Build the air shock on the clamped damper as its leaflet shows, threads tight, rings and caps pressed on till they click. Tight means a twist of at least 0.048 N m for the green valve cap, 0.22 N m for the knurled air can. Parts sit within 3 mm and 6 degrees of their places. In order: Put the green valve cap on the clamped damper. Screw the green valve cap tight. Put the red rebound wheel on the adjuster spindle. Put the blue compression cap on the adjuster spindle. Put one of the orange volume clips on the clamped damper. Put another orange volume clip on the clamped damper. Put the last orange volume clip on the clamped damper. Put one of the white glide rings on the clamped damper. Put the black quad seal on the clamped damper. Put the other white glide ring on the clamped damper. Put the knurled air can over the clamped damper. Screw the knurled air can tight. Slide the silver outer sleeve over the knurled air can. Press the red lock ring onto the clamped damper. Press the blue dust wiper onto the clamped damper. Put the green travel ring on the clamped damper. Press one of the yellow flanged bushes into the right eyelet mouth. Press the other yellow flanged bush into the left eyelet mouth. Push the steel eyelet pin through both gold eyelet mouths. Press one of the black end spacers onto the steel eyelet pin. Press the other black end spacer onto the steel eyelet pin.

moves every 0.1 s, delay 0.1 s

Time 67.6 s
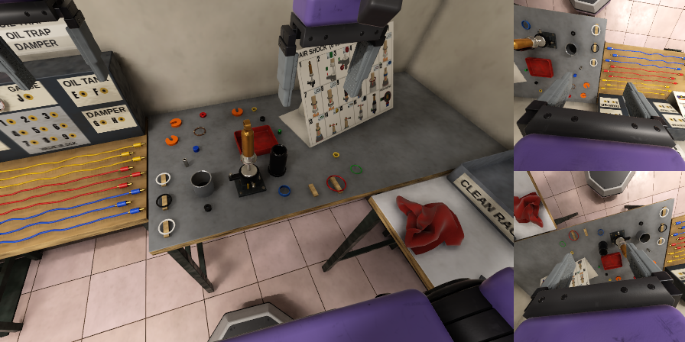C553 R523550324500600500402500479094e589511274 L428548330500600500402500479094e420507248

hold
R500497500 L500497500
R500491500e500491500 L500491500e500491500
R500482500e500482500 L500482500e500482500
R500473500e500474500 L500473500e500474500
R500467499e498470499 L500467499e501471501
R500466499e498470499 L500466499e501471501
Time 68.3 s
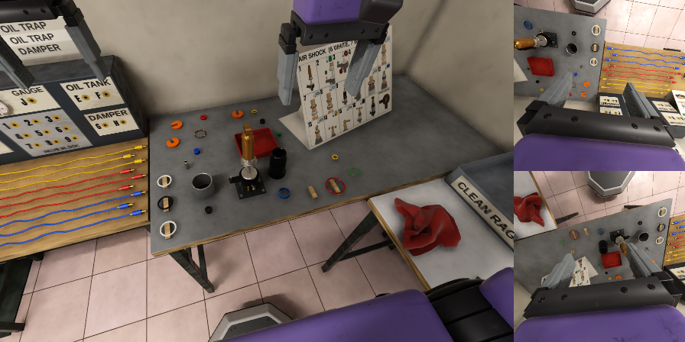C553 R523550325500600500402500479094e588511274 L428547330500600500402500478094e420507248

R500469500e499471499 L500469500e501471500
R500471500e500471500 L500471500e501472500
R500473500e500472500 L500473500e500472500
R500477500e502473501 L500477500e499472499
R500485500e503480502 L500485500e498478499
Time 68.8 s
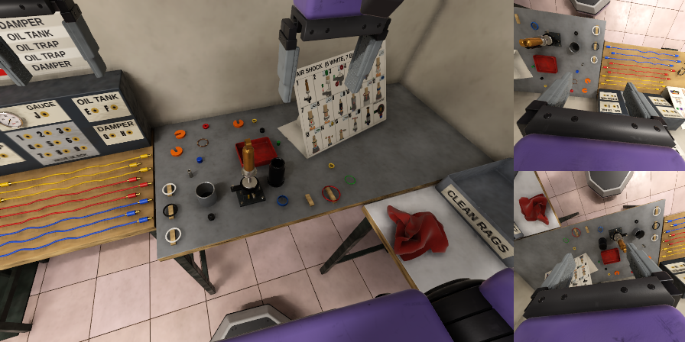C553 R523549324500600500402500479094e588511274 L428546330500600500402500479094e420507248

hold
hold
hold
R500499500
hold
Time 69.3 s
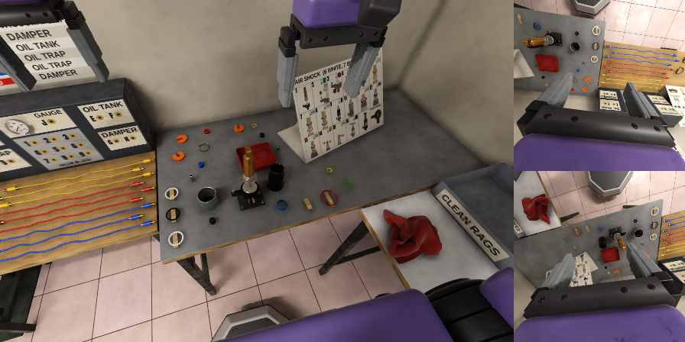C553 R523551324500600500402500479094e589511274 L428548331500600500402500479094e420507248

hold
hold
L504502501500500498500
L511507504500501494500
L521514507500502489500
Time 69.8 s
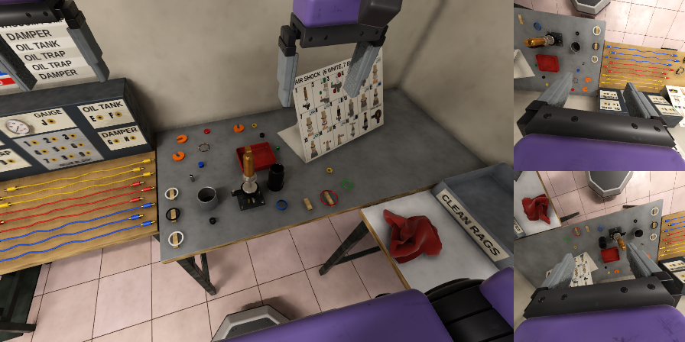C553 R523551324500600500402500479094e589511274 L429549331502600500402502479094e420507248

L531521510500503483500
L543525512500503477500e481512512
L554526513500502471500e476515514
L563525513500501465500e472519516
L570520513500499460500e469523517
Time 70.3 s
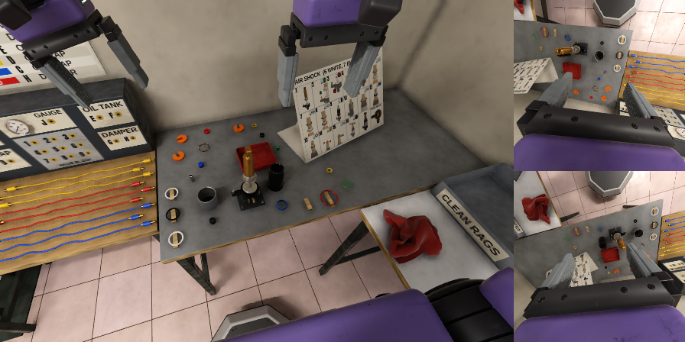C553 R523550324500600500402500479094e589511274 L447558335533594499407532482094e413512254

L574511513499496455500e465528517
L574500513498492452500e462533517
L568488514497488449500e460537515
L558477517495483448500e458541512
L543467522493478447500e457546509
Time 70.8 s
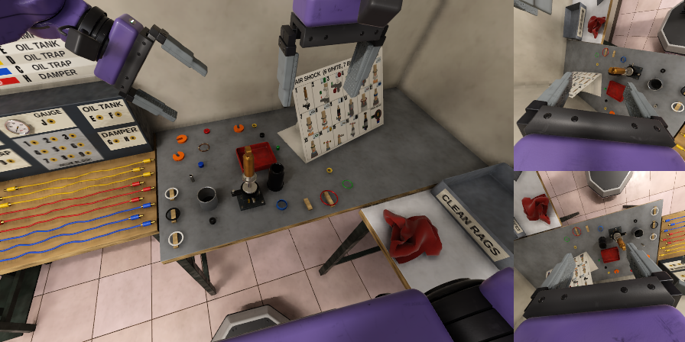C553 R523550324500600500402500479094e589511274 L477557341587550505454583470094e399524261

L525462527490473448500e457550505
L505461532487469451500e458553500
L484466536483466454500e460554495
L465475538479464458500e462555490
L449488537476463463500e464554483
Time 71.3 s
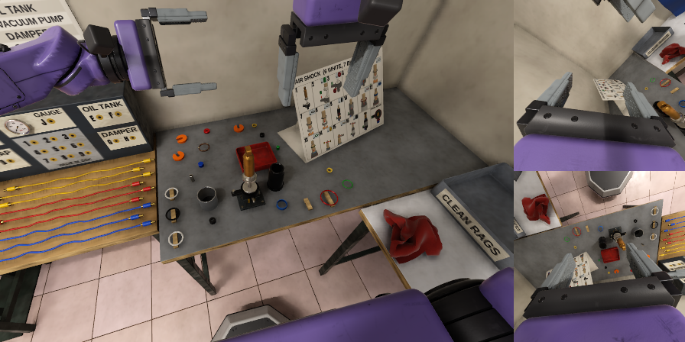C553 R523550324500600500402500479094e589511274 L476544355591495542529580448094e383544261

L437503533473463468500e467552477
L429519526470464473500e470549471
L426533517467466478500e475545469
L428545507465468483500
L432553496465471487500e482534463
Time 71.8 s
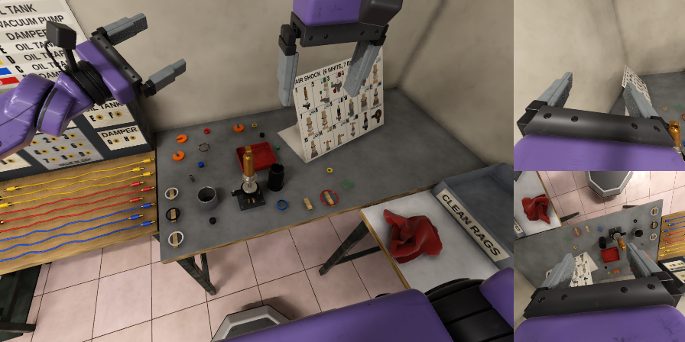C553 R523550324500600500402500479094e589511274 L452551363561494579573543447094e372563250

L437558485465475491500e485529461
L444560476466478494500e488524462
L452560469466481496500e491516463
L461557464468484498500e493511465
Re499500500 L468551461470487499500e496508468
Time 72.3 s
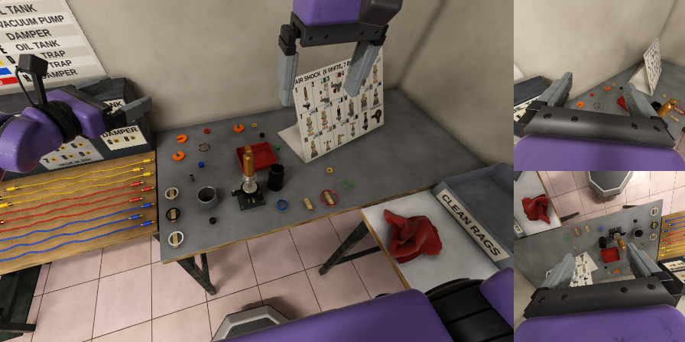C553 R523550324500600500402500479094e589511274 L428577353534533588591511461094e367572235

L475545460473490500500e496505472
L480539462476492500500e497502476
L485532466480494501500e498500480
L489524473484495501500e499500485
L493517480489497501500e499500490
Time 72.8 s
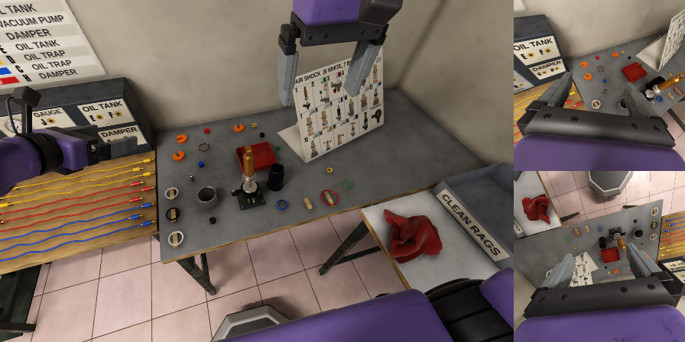C553 R523550324500600500402500479094e589511274 L421590340525557578595501468094e366573225

L495510488493498501500e499500494
L498505494e499500497
Le500499499
hold
hold
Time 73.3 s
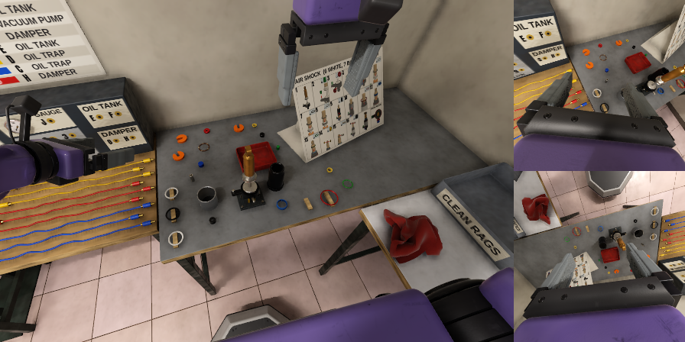C553 R523550324500600500402500479094e589511274 L420593337523562575595500470094e366573224

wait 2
R499501500
R495502498498499503500
R488505495496498506500
R479508490492497511500
R469510485489497516500
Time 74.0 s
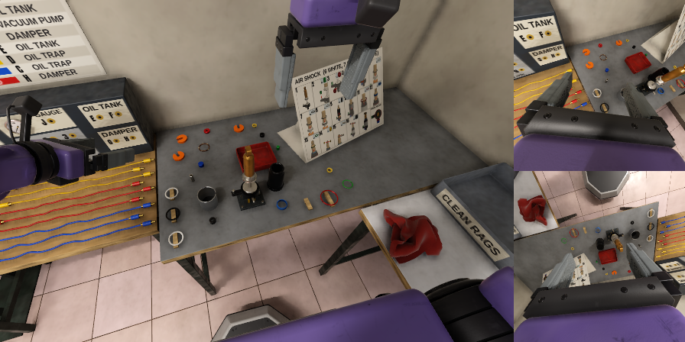C553 R519552323493600495403492477094e589512276 L420593337523562575595500470094e366573224

R460510481486496522500
R452507477483497527500e511517523
R446501474479497532500e514522527
R443492472476499536500e515526529
R443482474474502540500e517530529
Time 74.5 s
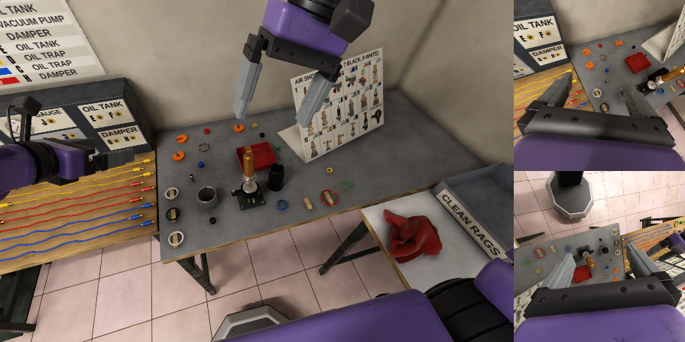C553 R501554314461588473413455479094e593518285 L420593337523562575595500470094e366573224

R445470478472505543500e519535529
R450458487470510545500e521539528
R458448499468515545500e522543525
R469443516466520545500e523546522
R482442534465525543500e524549518
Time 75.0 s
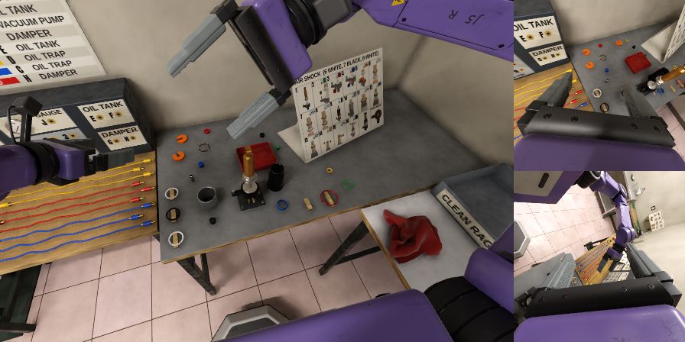C553 R481538309417535456455412516094e600533295 L420593337523562575595500470094e366573224

R495447553464530539500e526551513
R509457569463535534500e526551507
R522473582461538528500e527551501
R535492590460540522500e526548495
R545513593460541516500e526547490
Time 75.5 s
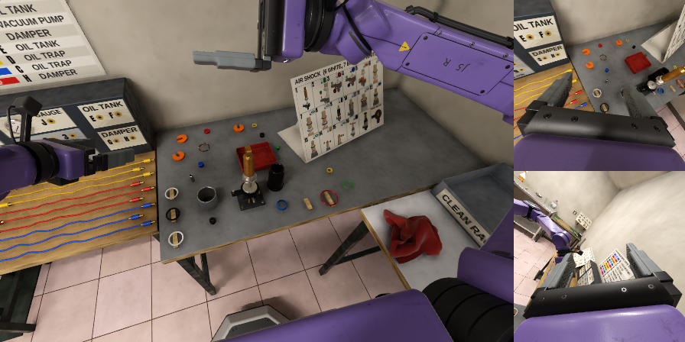C553 R486523339403476504520431569094e610552298 L420593337523562575595500470094e366573223

R552534590460541509500
R557553582459539502500
R561568569459536497500e523532477
R562578554460532493500e521527475
R561585538461528490500e519522474
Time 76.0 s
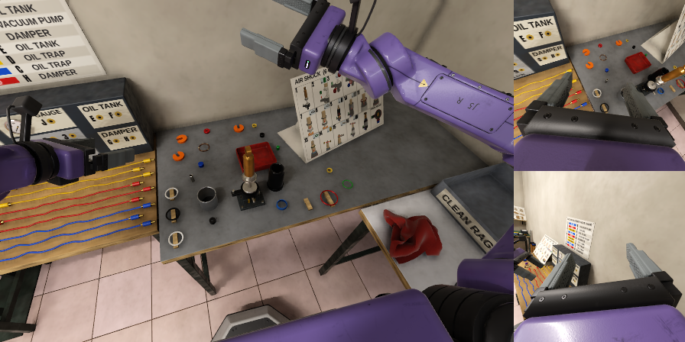C553 R508545369421493560560472575094e619567291 L420593337524562575595500470094e366573224

R558587523462524487500e517517475
R554585508464520485500e515511474
R549580496467517485500e513507477
R544572488469514486500e512504478
R538563483473511487500e509502481
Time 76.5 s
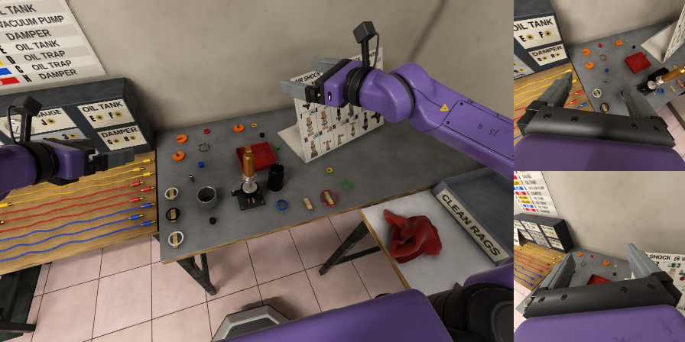C553 R529577370441538571575493566094e625572280 L420593337523562575595500470094e366573224

R532553480476508488500e507501484
R526542480480506490500
R520532483484504492500
R514521487489502495500
R508512492493501497500
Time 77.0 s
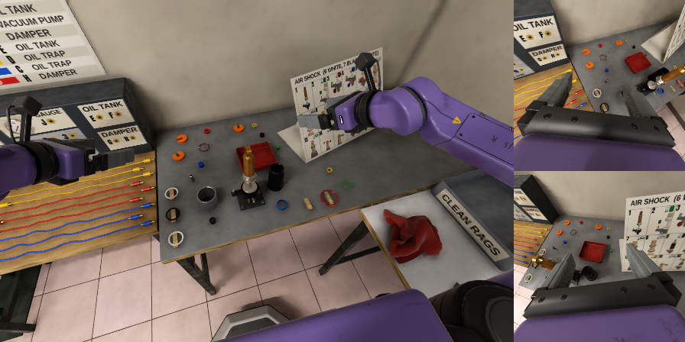C553 R538592363451560563579500561094e628572275 L420593337523562575595500470094e366573224

hold
R501502499
hold
hold
hold
hold
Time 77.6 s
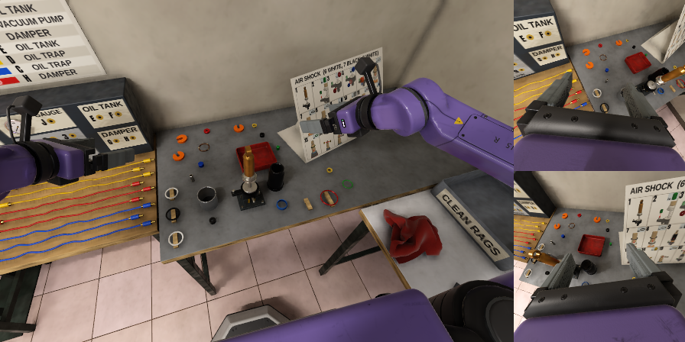C553 R538593363452562562579500561094e628572274 L420593337523562575595500470094e366573224

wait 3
L506501502499502500500
L514501505499504501460
L529503511498508502460
L542504516497512503460
L554505521496516503476
L562505524495518503500
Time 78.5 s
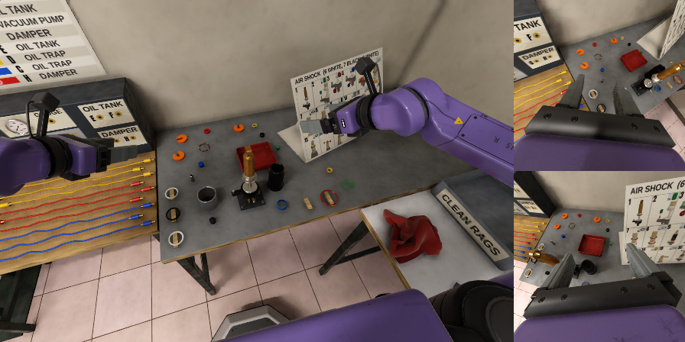C553 R538593363452562562579500561094e628572275 L431594341530565570591502459054e367574236

L566506525495519503500
L567505525496520503500e525504567
L567506524497520503500
L567505524497520503500
L567505524498520502500
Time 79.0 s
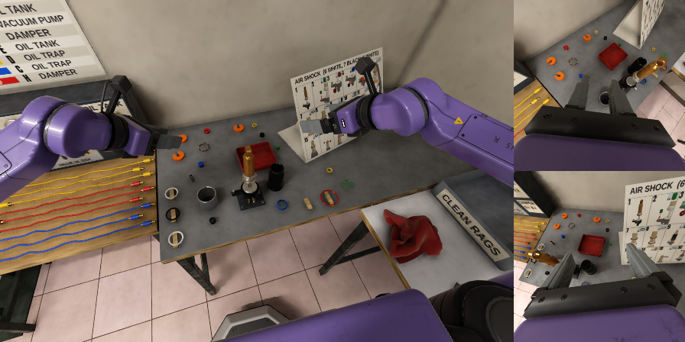C553 R538593363452562562579500561094e628572274 L455596350543570557578502438038e376575262

L568505524498520502500
L568505525499521501500
L567505525499521500500
L566504525499521500500
L566504524499520499500
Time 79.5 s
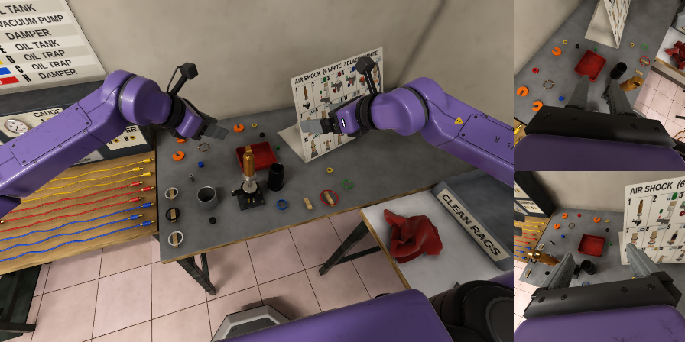C553 R538593363452562562579500561094e628572275 L482598360556573540557501418038e395574282

L567504524500520499500
L566504524500520498500
L563504524501519498500
L556503522501517497500
L544502517501513497500
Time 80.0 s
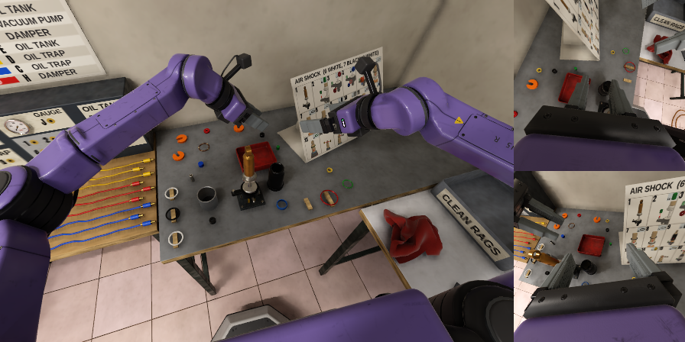C553 R538593363452562562579500561094e627572274 L508600370565572522532500405038e422574295

L531502511501509498500
L517501506500505499500
hold
hold
L500500501
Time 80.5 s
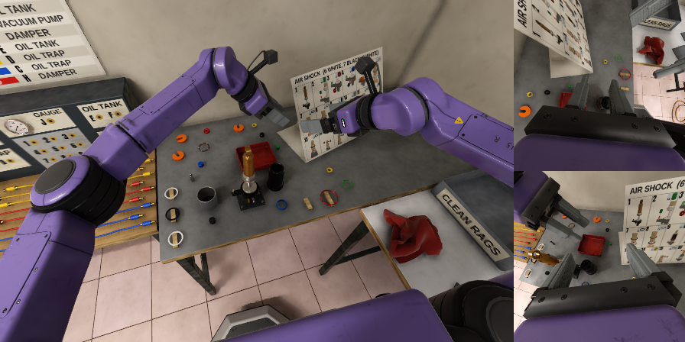C553 R538593363452562562579500561094e628572275 L519601373569571515522499402038e434573297

hold
hold
hold
B500500497
B500500488
B500500475
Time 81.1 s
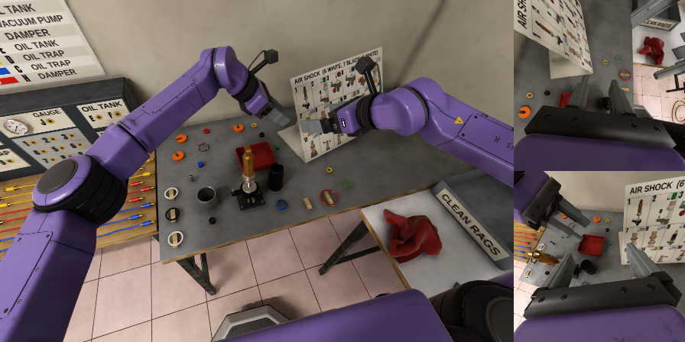C553 R538593363452562562579500561094e628572276 L519601374569571515522499402038e434573296

R502500500 L502500499 B500500461
R503500499 B500500450
L503500499501501500500 B500500439
B500500431
R501499499 L501499500 B500500425
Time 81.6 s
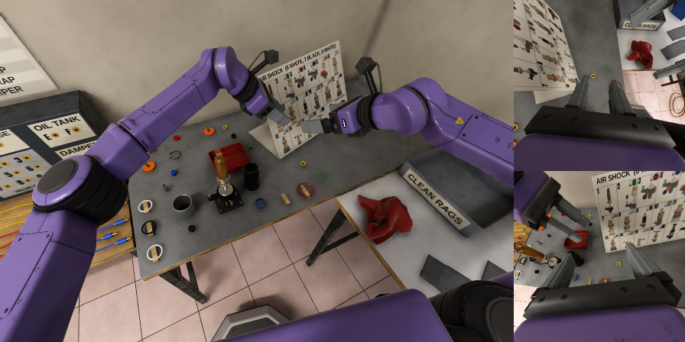C553 R539593363452562562579500561094e628572274 L519601373569571515521500402038e434573297

L501499500500500500500 B500500422
B500500420
B500500421
B500500424
B500500430
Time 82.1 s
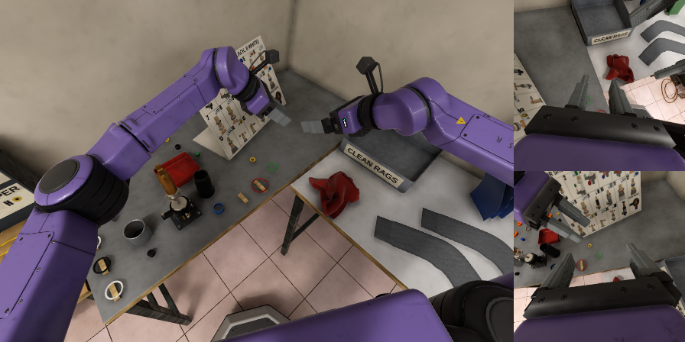C553 R539593363452562562579500561094e627572274 L520601374569571515521500402038e435573297

B500500438
B500500448
R498500500 L498500500 B500500459
B500500471
L497500500 B500500485
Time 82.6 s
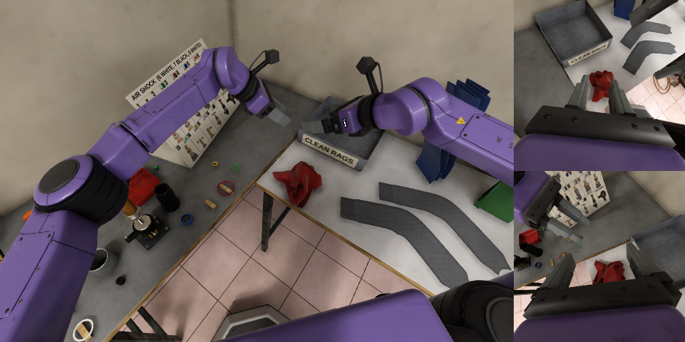C553 R539593363452561562579500561094e627572274 L519601374569571515521500402038e434573297

R497500501 L497500500 B505500496
B517500501
B533500501
B547500500
B554500500
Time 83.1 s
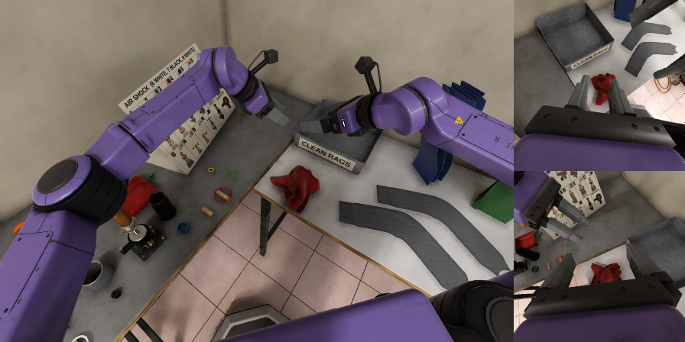C552 R538592363452561563579500561094e627572276 L519600374569571515521500402038e434573298

B553500501
B544500501
B530500500
B514500500
R501497494 B503500506
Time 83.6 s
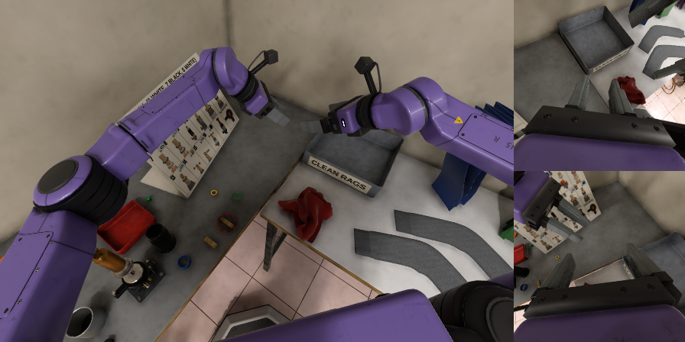C553 R538593363452562562579501561094e628572273 L519601373569571514521499402038e435573295

B499500517
B499500530
L497501502 B500500542
R497501503 L496501503 B500500552
R497500501 L497500501 B500500561
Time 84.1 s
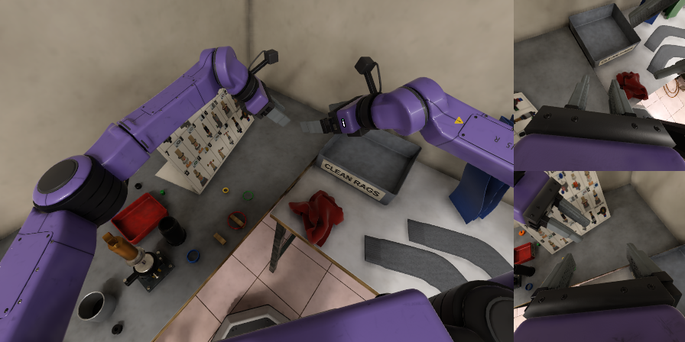C553 R538593363452562562579500561094e627572274 L519601374569571515521500402038e434573296

L498499498500499500500 B500500569
B500500575
B500500579
L498500501 B500500581
R499500500 B500500582
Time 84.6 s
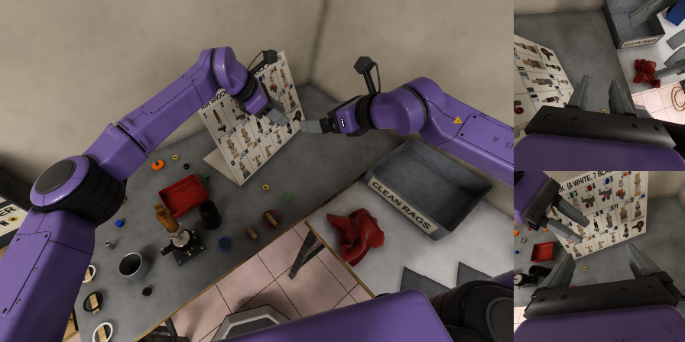C553 R538593363452562562579500561094e629572271 L518601374569571515522500402038e436573298

B500500580
B500500575
B500500569
B500500562
R501500500 B500500553
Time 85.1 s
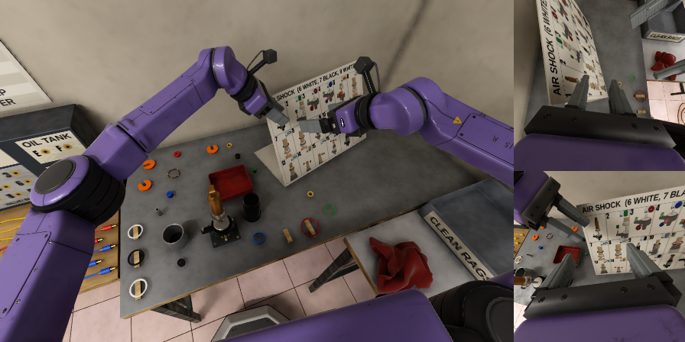C553 R538593363452562562579500561094e628572275 L518601374569571515522500402038e434573297

L501500499 B500500543
L502500499 B500500531
R502500499 B500500519
hold
R503500499 L503500500500501500500
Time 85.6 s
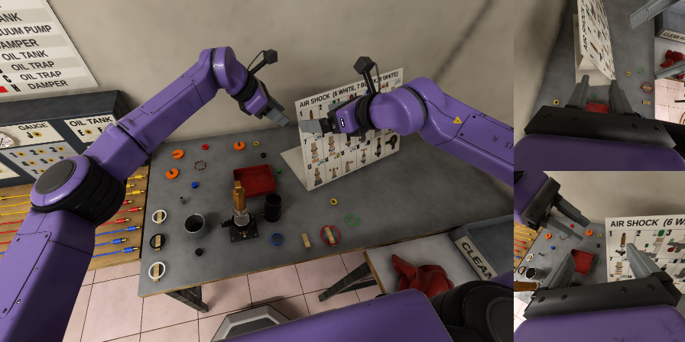C553 R538593363452562562579500561094e628572275 L519601374569571515522500402038e434573297

L502500500
hold
hold
hold
L500505500
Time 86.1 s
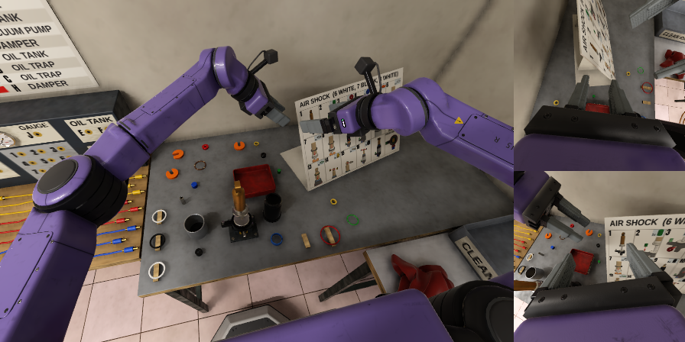C553 R538593363452562562579500561094e628572274 L519601374569571515521499402038e434573297

L501512499
L502525499
L502536499
L503547499
L503554499500501500500
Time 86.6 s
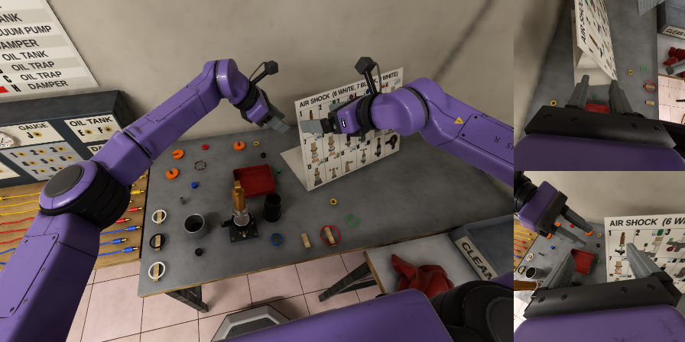C553 R538593363452562562579500561094e628572274 L520613373569571515521499402038e434579297

L504558498
L504560498
L504560498
L504560498
L504556498501501500500
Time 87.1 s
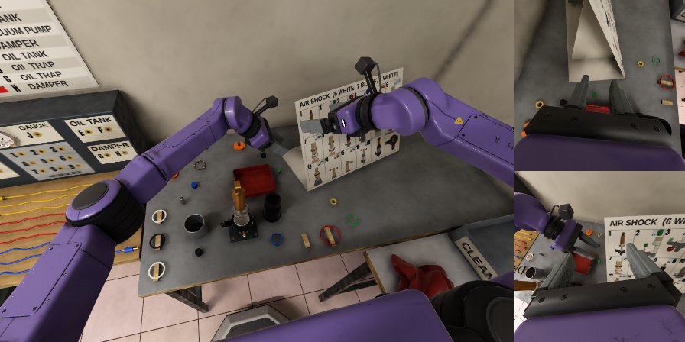C553 R538593363452562562579500561094e628572274 L522637373569571514520499402038e438590295

L504551498
L502539499
L502528499
L500515500
L500508499
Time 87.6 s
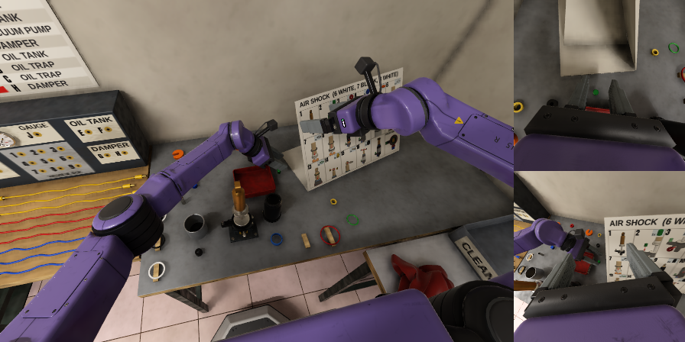C553 R538593363452562562579500561094e628572274 L523650372570571513519500402038e443596293

L499502500
hold
hold
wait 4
L500503500500500500487
L500506501
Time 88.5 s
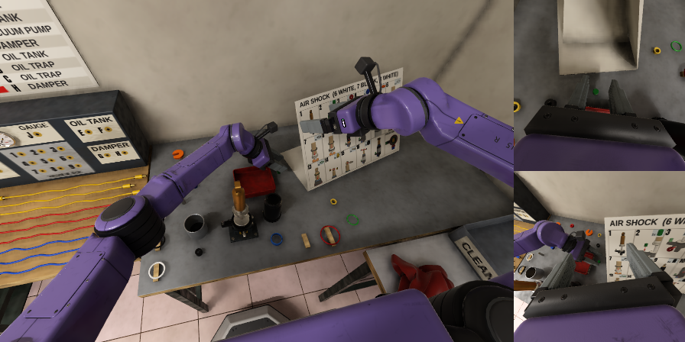C553 R538593363452562562579500561094e628572274 L522651372569571514519500402025e443597293

L501512501
L501516501
L501519501
L500519501
L501514500
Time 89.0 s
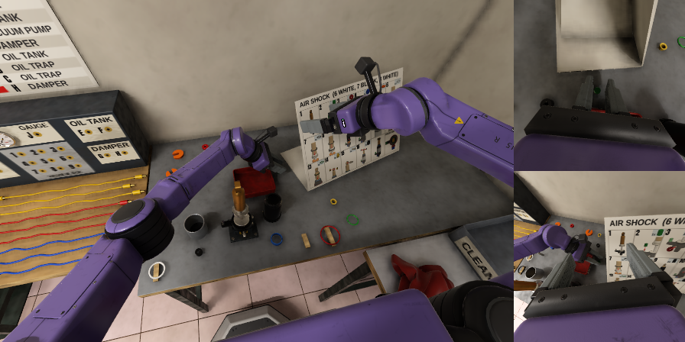C553 R538593363452562562579500561094e628572274 L523657373570571514519500402025e449598292

L500510500
hold
hold
L500501500
L500500500500500500475
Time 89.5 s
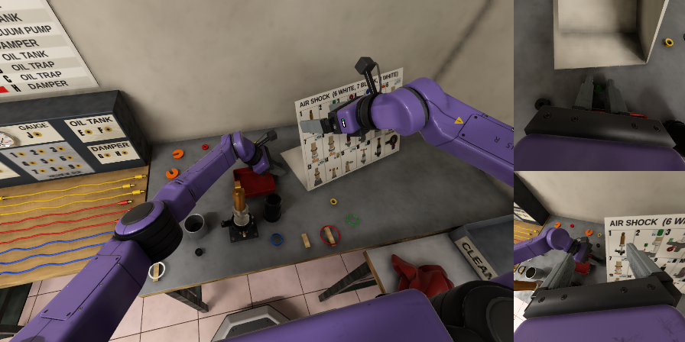C553 R538593363452562562579500561094e628572274 L523659373569571514519500402025e452598291

hold
L500500500
hold
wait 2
L500495500
L499490500
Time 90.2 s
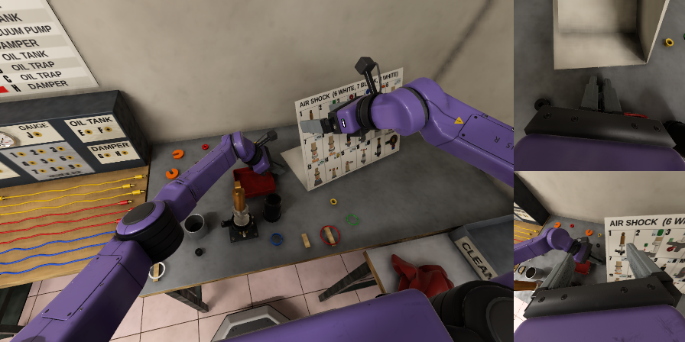C553 R538593363452562562579500561094e628572274 L523659373569571514519500402012e452598291

L494482499
L487476496
L475472491
L464471487
L453472482
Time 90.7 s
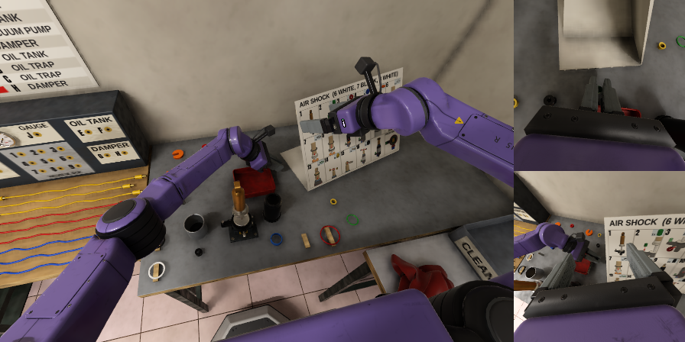C553 R538593363452562562579500561094e627572274 L517650371569571515520501402012e435598293

L447474480
L444475478
L445477476
L449480471
L454485464
